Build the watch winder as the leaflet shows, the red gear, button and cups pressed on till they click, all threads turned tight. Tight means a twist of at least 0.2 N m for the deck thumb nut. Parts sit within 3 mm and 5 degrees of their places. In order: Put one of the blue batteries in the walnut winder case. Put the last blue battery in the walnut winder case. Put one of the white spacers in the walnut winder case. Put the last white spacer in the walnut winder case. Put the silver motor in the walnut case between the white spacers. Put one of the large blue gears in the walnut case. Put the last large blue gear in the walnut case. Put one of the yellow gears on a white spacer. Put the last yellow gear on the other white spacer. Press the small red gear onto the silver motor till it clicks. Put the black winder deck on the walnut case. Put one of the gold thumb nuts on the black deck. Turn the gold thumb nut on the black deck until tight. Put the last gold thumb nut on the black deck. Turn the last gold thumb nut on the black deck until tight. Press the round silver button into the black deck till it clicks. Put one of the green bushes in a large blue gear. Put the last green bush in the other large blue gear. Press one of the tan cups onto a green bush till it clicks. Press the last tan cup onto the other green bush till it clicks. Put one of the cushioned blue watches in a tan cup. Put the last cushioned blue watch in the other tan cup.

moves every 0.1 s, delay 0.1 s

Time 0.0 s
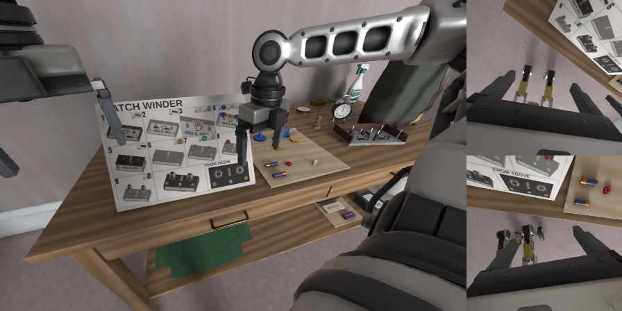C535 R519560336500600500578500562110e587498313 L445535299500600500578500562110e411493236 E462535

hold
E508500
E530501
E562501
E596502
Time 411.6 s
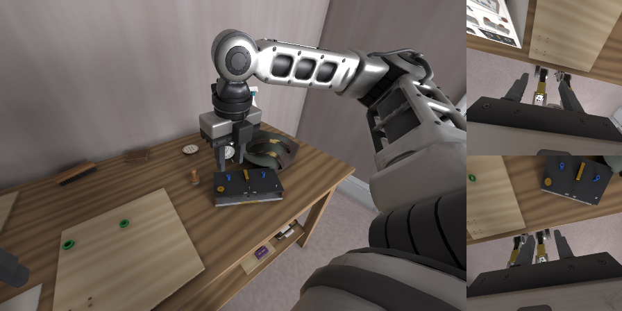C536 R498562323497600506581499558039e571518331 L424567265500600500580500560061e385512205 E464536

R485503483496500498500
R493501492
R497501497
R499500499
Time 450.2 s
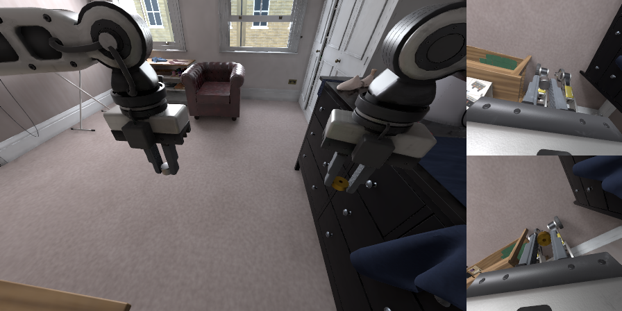C540 R551561300500600500590500456026e616513269 L469560309500600500599500489020e400509289 E506540

B500500444
B500500449
B500500453
B500500458
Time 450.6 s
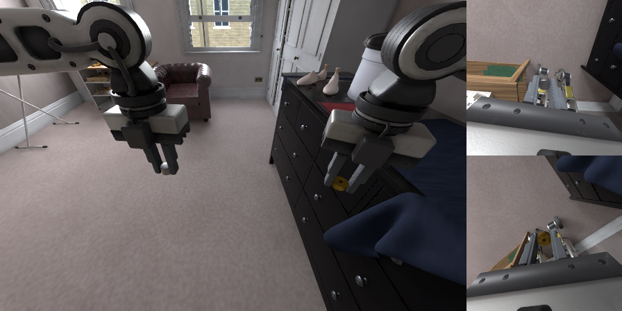C540 R551561300500600500590500456026e615513269 L469560309500600500599500489020e400509289 E506540

B500500462
B500500467
B500500472
B500500477
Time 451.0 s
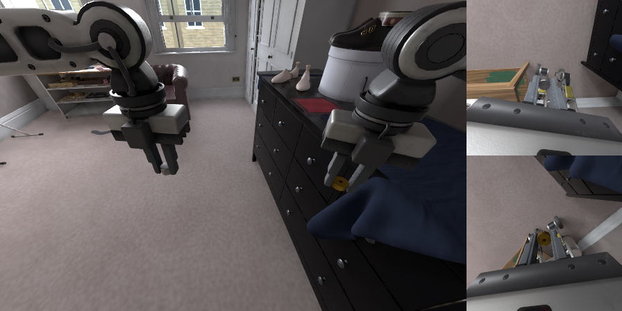C540 R551561300500600500590500456026e615513269 L469560309500600500599500489020e400509289 E506540

B500500483
R499500501 L499500500 B500500488
B500500493
B502500499
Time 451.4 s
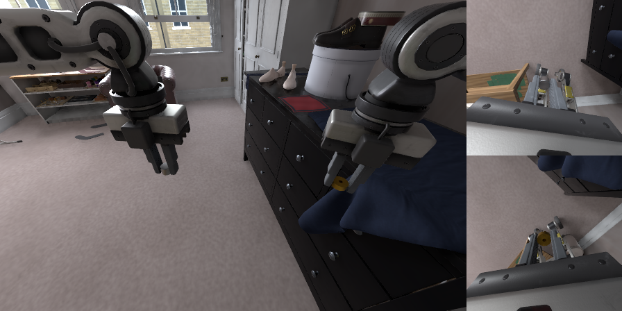C540 R551561300500600500590500456026e615513269 L469560309500600500599500489020e400509289 E506540

B510500508
B522500519
B535501529
L499501502 B547502538
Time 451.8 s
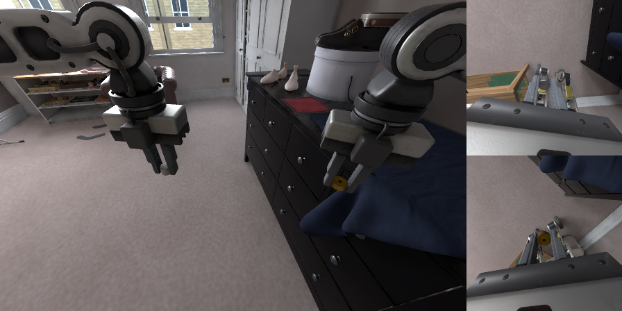C540 R551561300500600500590500456026e615513270 L469560309500600500599500489020e400509290 E506540

R499500501 B555502545
B561503550
B563503553
B563503552
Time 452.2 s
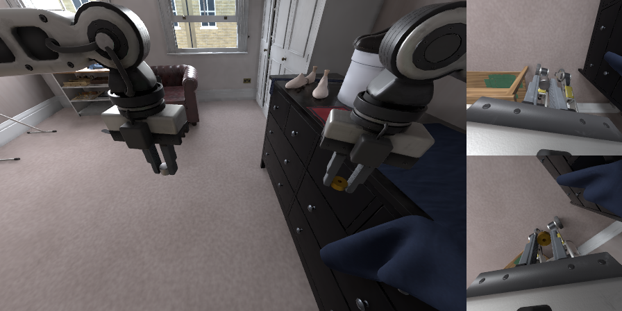C540 R551561300500600500590500456026e615513269 L468560309500600500599500489020e399509289 E506540

B559503550
B553502545
B545502537
B534501528
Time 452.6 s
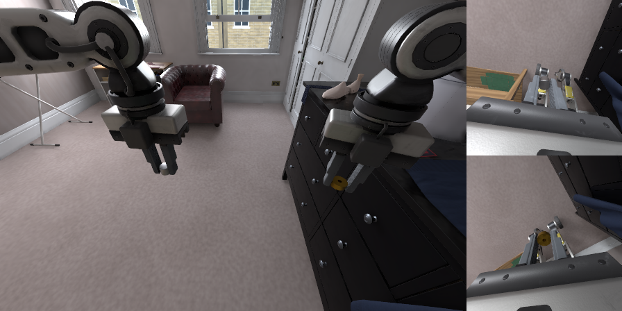C541 R551561300500600500590500456026e615513269 L469560309500600500599500489020e399509288 E506540

B521501518
R501499498 L501499498 B509500508
B503500504
B504500508
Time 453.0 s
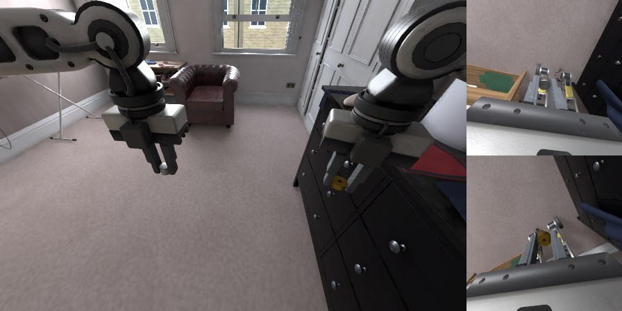C541 R551561300500600500590500456026e615513269 L469561309500600499599500489020e400509288 E506540

B508500516
B513500524
R499500501 L499500501 B517500531
B521500537
